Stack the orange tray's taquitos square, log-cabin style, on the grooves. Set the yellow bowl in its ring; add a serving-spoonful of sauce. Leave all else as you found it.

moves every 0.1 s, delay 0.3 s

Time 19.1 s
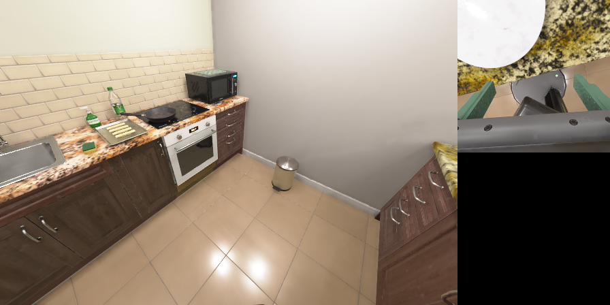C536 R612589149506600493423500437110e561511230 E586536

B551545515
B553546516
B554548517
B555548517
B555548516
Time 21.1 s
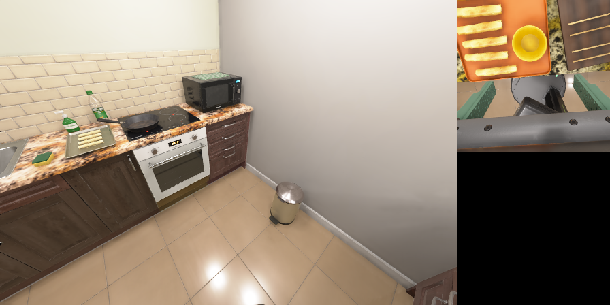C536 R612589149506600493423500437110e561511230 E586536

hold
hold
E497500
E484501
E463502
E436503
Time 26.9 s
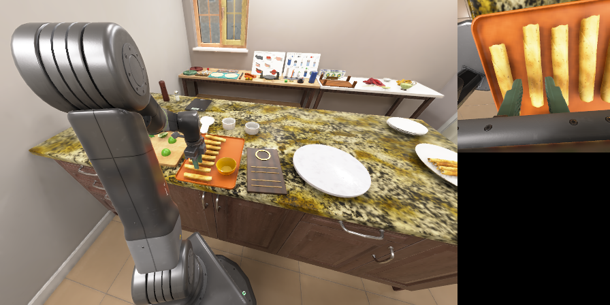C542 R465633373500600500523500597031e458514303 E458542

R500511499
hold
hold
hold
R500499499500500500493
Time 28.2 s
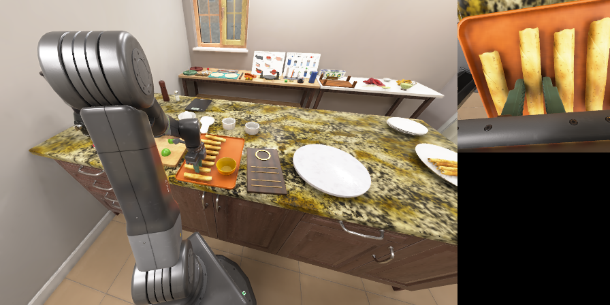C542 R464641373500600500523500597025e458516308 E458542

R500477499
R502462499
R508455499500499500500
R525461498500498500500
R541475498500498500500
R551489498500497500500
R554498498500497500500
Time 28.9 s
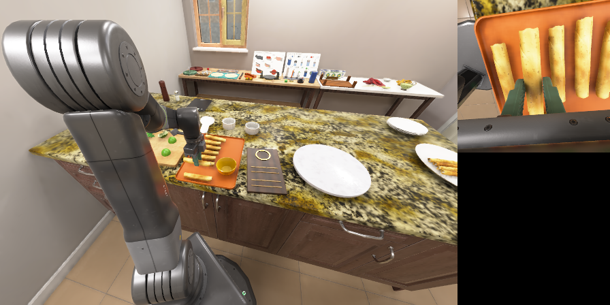C542 R467625373500600500522500598025e461512297 E458542

R556503497500497500500
R556503497500497500500
R556503498500497499500
R556503498500497499500
R556503498500496499500
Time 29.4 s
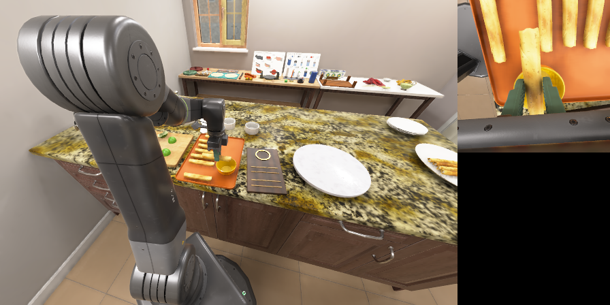C542 R495621372499600500517500599025e469513299 E458542

R555503497500496499500
R555503497500497499500
R554504498500497499500
R551511498500497500500
R543519498500498500500
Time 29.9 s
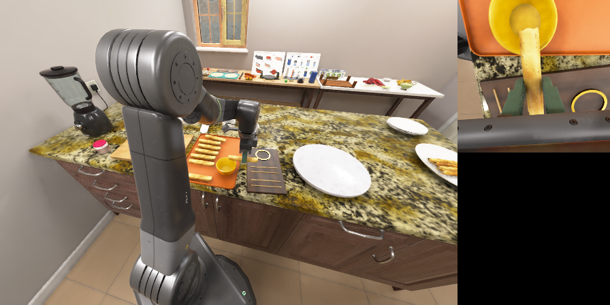C542 R524623372500600500511500599025e480517307 E458542

R526524498500499499500
R510522499
R500513500
R499504500
hold
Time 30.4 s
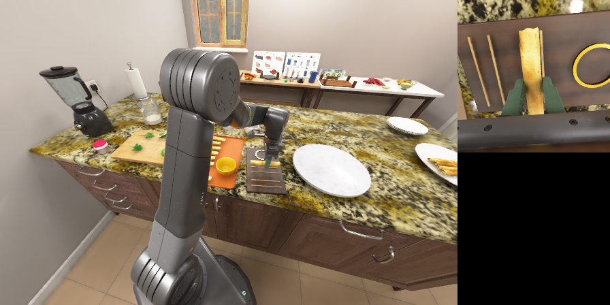C542 R545631371499600499507501600025e491523315 E458542

hold
R499504499
R499509500
R499511500
R499509500
R499505499
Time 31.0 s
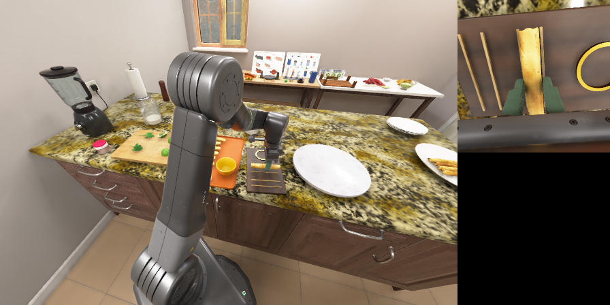C542 R546635371500600500507500600025e492524317 E458542

hold
hold
R499500499500500500507
hold
hold
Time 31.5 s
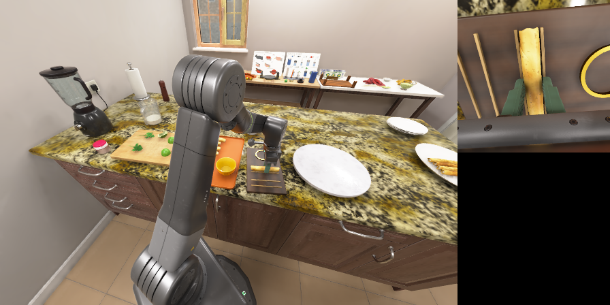C542 R546638371500600500507500600025e493525318 E458542

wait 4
R499499500
hold
hold
R499490499
R498480499
R490469498
R479465497
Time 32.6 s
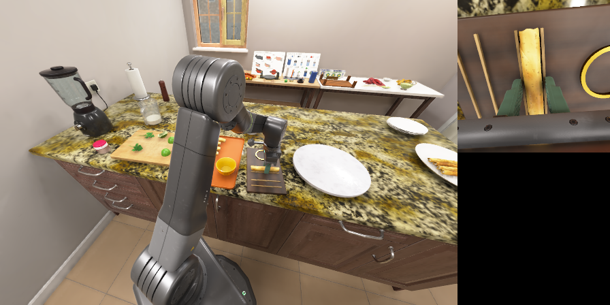C542 R545638371500600500507500600032e492525317 E458542

R464474495500501500500
R453489494500502500500
R447498493500502500500
R446499493500502500500
R446499493500502501500
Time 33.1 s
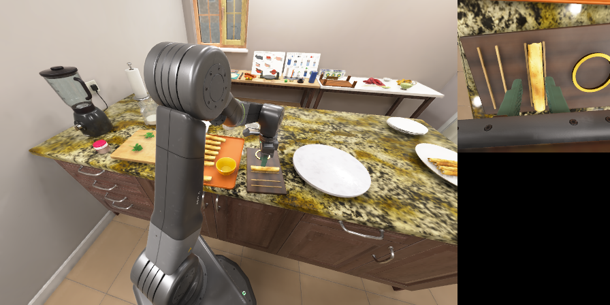C542 R535624370500600500508500600032e482518308 E458542

R447500493500502501500
R447500493500503501500
R447500493
R447500493500502500500
R447500493501502500500
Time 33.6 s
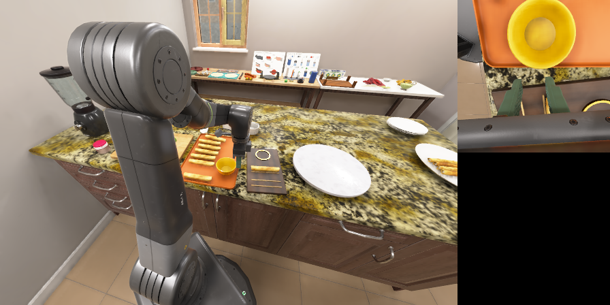C542 R507624366500600500512500599032e470513298 E458542

R446501493501502501500
R447503492500502501500
R451509493
R457517494500502500500
R472521497
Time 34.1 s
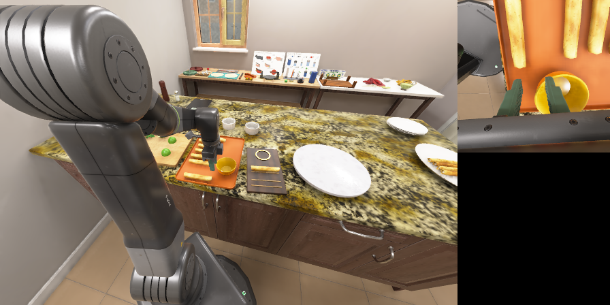C542 R479625362500600500516499599032e462511289 E458542

R488521499
R498513500500500501500
hold
hold
hold
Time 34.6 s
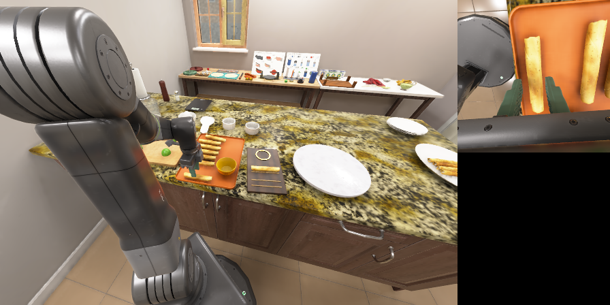C542 R464634360501600500518500598032e459512294 E458542

R505501500
R510503500
R508505500
R503507499
R500512499
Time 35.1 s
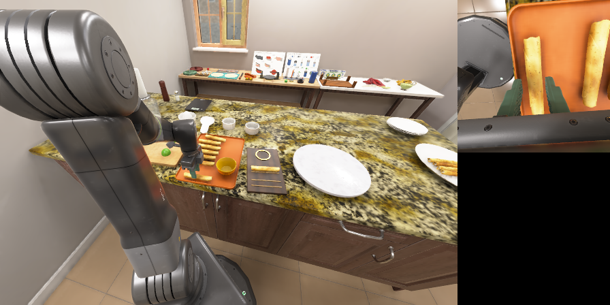C542 R465635361500600500518500598032e460512294 E458542

R499515499
R499511500
hold
R500500499
hold
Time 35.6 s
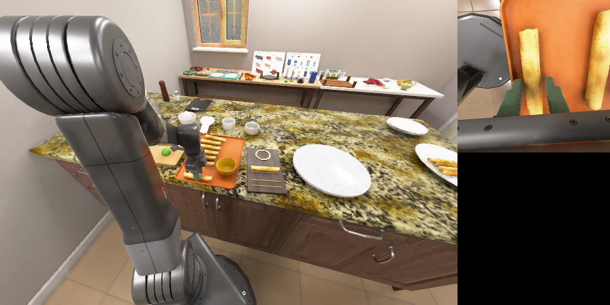C542 R466640361500600500518500598032e459513299 E458542

R500499499500500500492
hold
hold
hold
hold
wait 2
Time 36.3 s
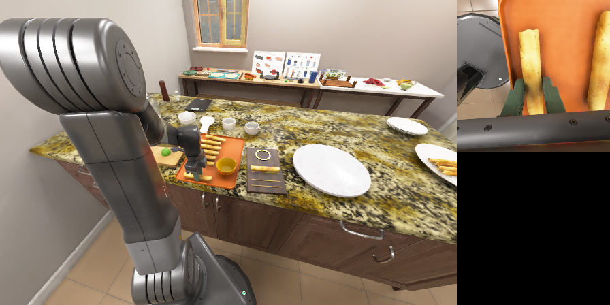C542 R466641361500600500518500598025e459513299 E458542

hold
R500490499
R500479499
R502464499
R507456498
R522461496500499500500
R538474495
R548488494500498500500
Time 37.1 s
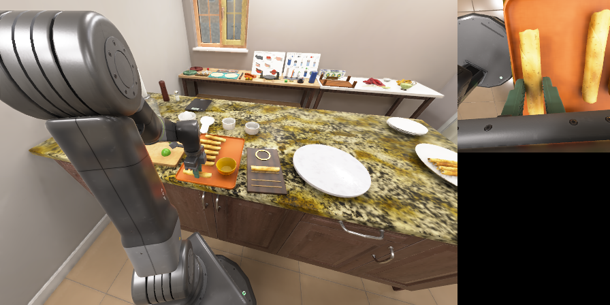C542 R467630361500600500518500598025e461511288 E458542

R552498493500498500500
R554502492500498500500
R554503493500497499500
R554503493
R554504492499498499500
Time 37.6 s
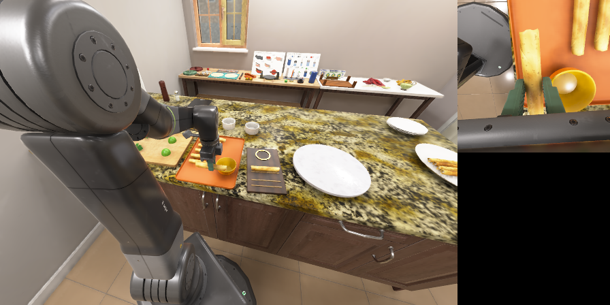C542 R489621358499600500516500599025e466510286 E458542

R555504492500498499500
R554504493500497499500
R554503493
R553504493500498499500
R549512493500498499500
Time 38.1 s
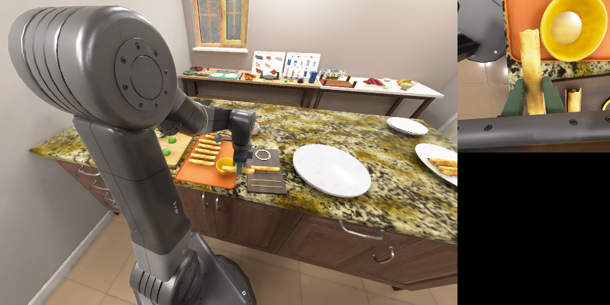C542 R518622354499600501511500599025e474512293 E458542

R541521494500498500500
R525525496
R509523498500499499500
R500513499
R499504500
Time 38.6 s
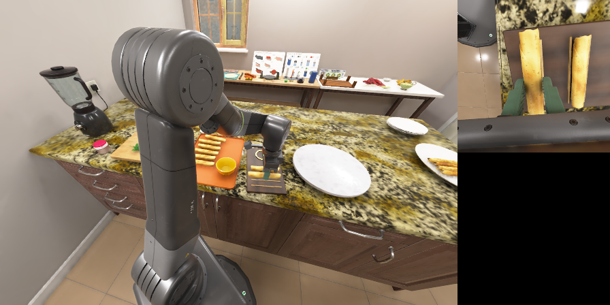C542 R543629351499600500508500600025e487517302 E458542

R499500500
hold
hold
hold
hold
R499499500
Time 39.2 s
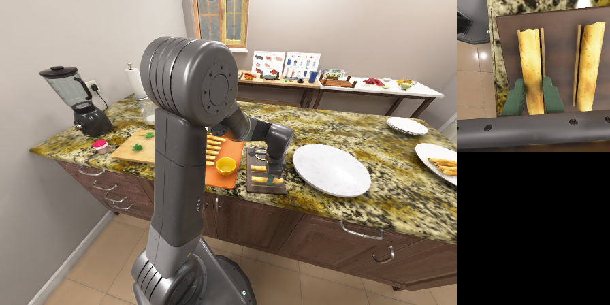C542 R544634351500600500507500600025e488518304 E458542

hold
hold
R499504500
R498508500
R498510500
R499509499
R499506499
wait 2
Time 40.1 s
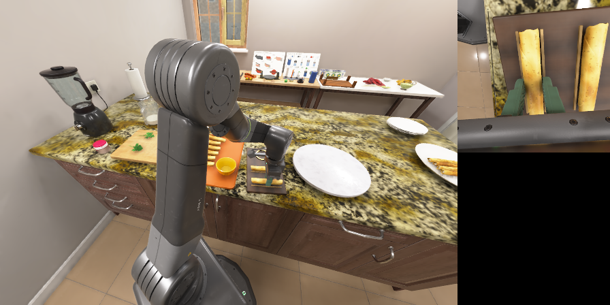C542 R543637351500600500507500600025e490519306 E458542

R499500500500500500507
hold
hold
hold
hold
hold
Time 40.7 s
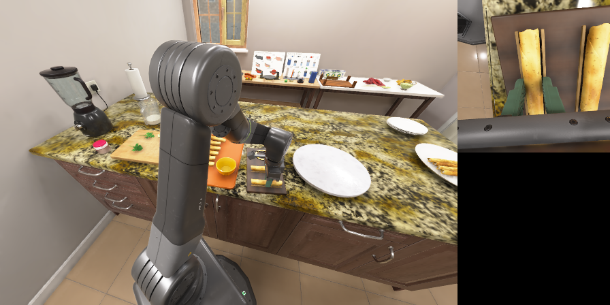C542 R544638351500600500507500600032e490519306 E458542

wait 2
R499490499
R498480500
R491469503500501500500
R481465508
R467474514500502500500
R457489518500502500500
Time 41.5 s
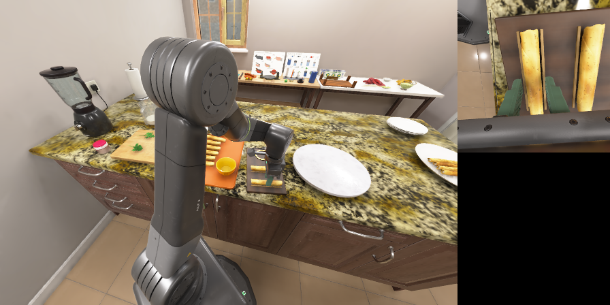C542 R542631352500600500508500600032e487517303 E458542

R452498521500502500500
R451500521500502500500
R450500520500503500500
R450500520
R451500520500502501500
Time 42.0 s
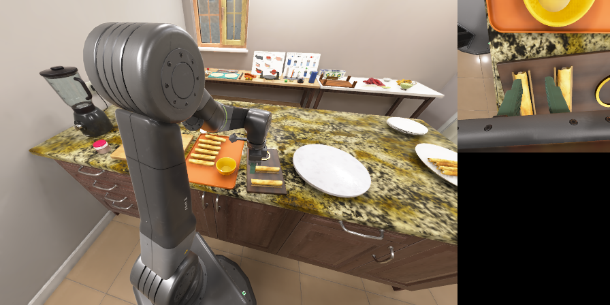C542 R521624361500600500511500599032e476514299 E458542

R451500521500503501500
R451500521
R451500520500502500500
R451501520500503500500
R452503520
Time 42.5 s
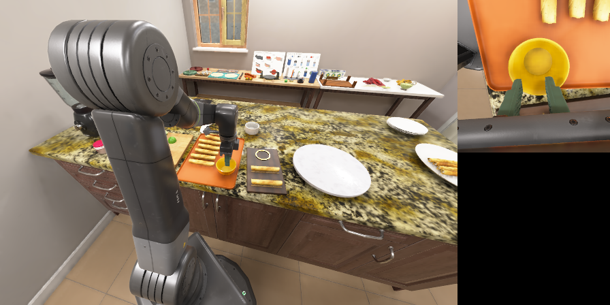C542 R495625372500600500516500599032e468514301 E458542

R455510519501502501500
R461517516501502501500
R475521510
R489520504
R498512500
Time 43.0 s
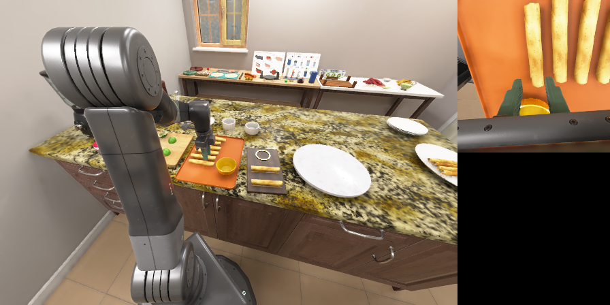C542 R471629382501600500520500598032e460516308 E458542

hold
hold
hold
hold
R500500498
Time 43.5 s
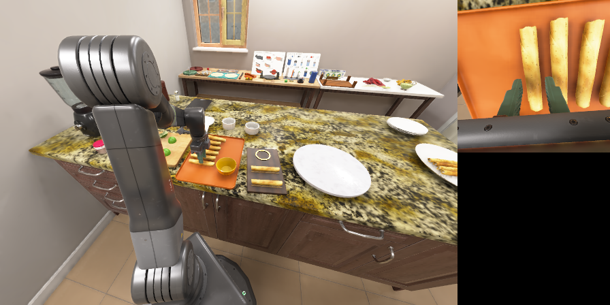C542 R468634384500600500520500598032e459518312 E458542

R501499498
R501499498
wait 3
R498504499
R496509499500499500500
R497514499
R498516499
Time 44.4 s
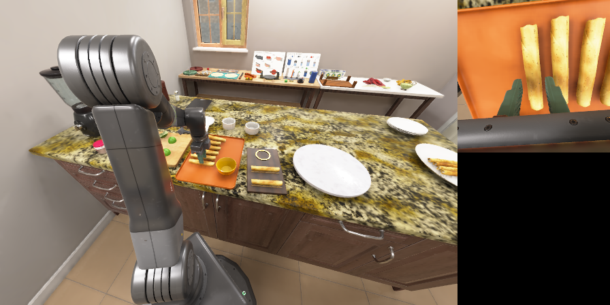C542 R469635383500600500520500598032e459518312 E458542

R499510500
R500503499
R500499499
hold
R499499499500500500493
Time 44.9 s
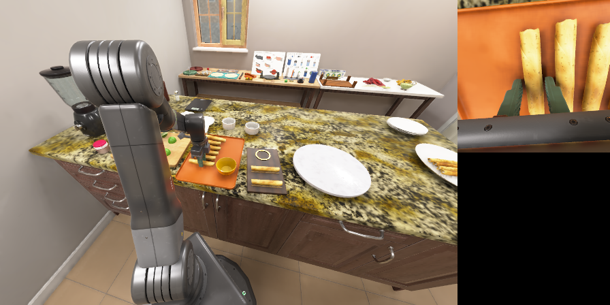C542 R468641383500600500519500598032e458519316 E458542

hold
hold
hold
hold
hold
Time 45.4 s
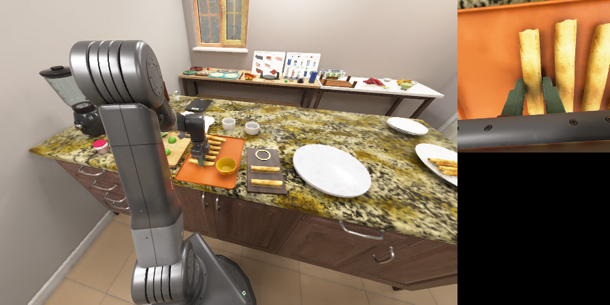C542 R468641383500600500519500598025e458519316 E458542

R500491499
R500480499
R502465498
R505457497500503500500
R519460493500509500500
R533471490500516500500
R544485487500521500500
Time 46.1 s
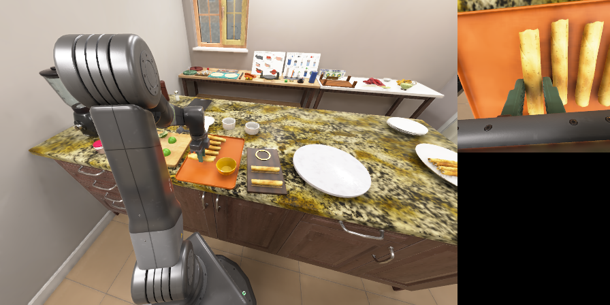C542 R469628383500600500521500598025e460516308 E458542

R548496486500524500500
R550501484500525500500
R550502484500525499500
R550502484500524499500
R550502485500524499500
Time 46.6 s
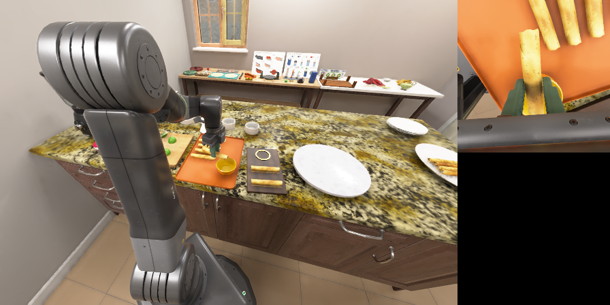C542 R491621377499600500555500583025e467514302 E458542

R550502485500524499500
R549502485500525500500
R549501485500525500500
R550501485500524499500
R550502485499524499500
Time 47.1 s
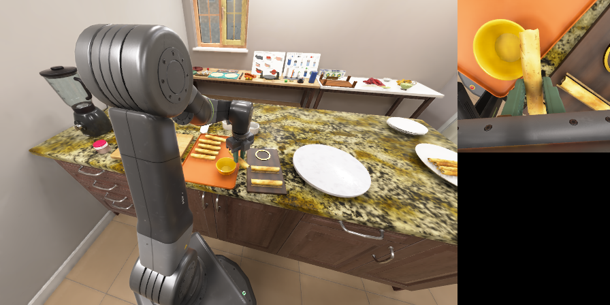C542 R518622369499600500586500551025e476515303 E458542

R549502485499524499500
R548504485500524500500
R544506486500522499500
R531511490500515499500
R515514495500508499500
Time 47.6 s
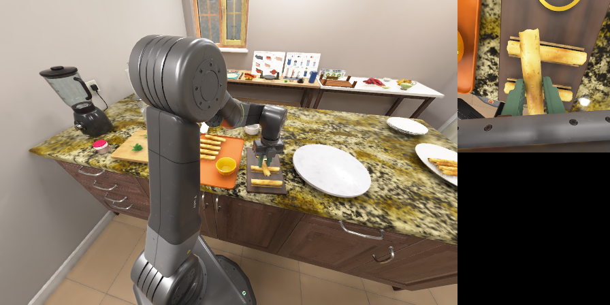C542 R544624362499600500600501508025e487518306 E458542

R504510498
hold
R499499500
R499499500
hold
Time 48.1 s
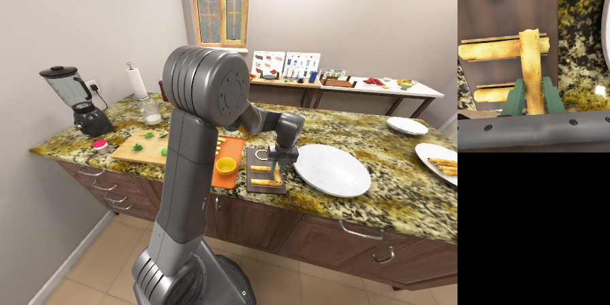C542 R553629359500600500600500493025e493521309 E458542

hold
hold
R498499500
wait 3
R499504500
R499508500
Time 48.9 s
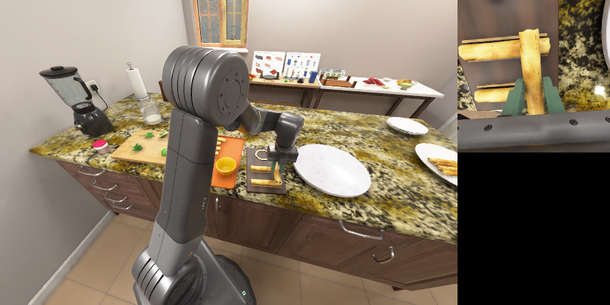C542 R553629359500600500600500493025e493521309 E458542

R499510500
R499509500
R499506499
hold
hold
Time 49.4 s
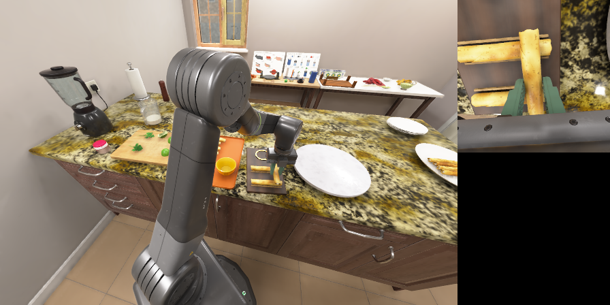C542 R553633360500600500600500493025e494522310 E458542

R500499500
R500499500500500500507
hold
hold
hold
hold
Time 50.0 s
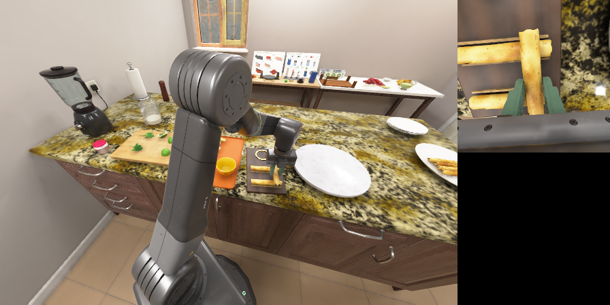C542 R553633360500600500600500493025e494522310 E458542

hold
R499489500
R496480501500499500500
R483477506500492500500
R467481512500484500500
R455489518500479500500
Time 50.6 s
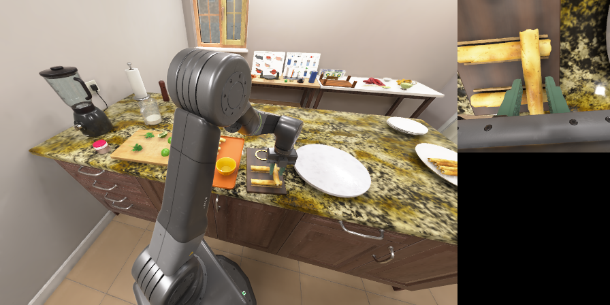C542 R553629360500600500600500493032e493521309 E458542

R450496521500476500500
R448500522500474500500
R448500521500474501500
R448500520500475501500
R448499521501475500500
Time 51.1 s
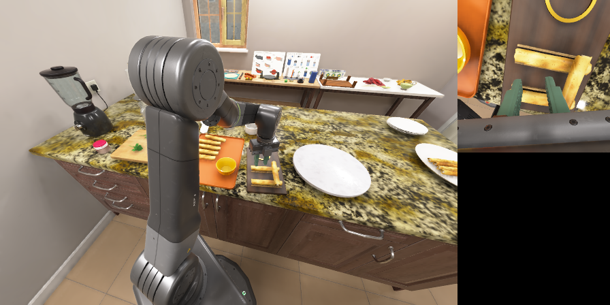C542 R531624369501600500595499531032e481517307 E458542

R448500521501474500500
R449500521500474501500
R449500521500475501500
R448500521500475501500
R448500520501474500500
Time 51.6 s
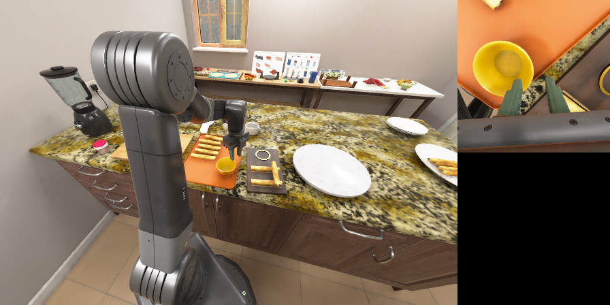C542 R503624380500600500570500571032e471516308 E458542

R449502520501475500500
R452509519500476501500
R457516517500479501500
R473521511500487500500
R488521504501494500500
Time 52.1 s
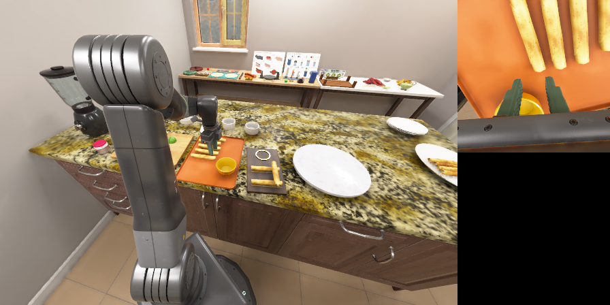C542 R477626391500600500531500595032e462518314 E458542

R498513500
hold
R500499498
hold
hold
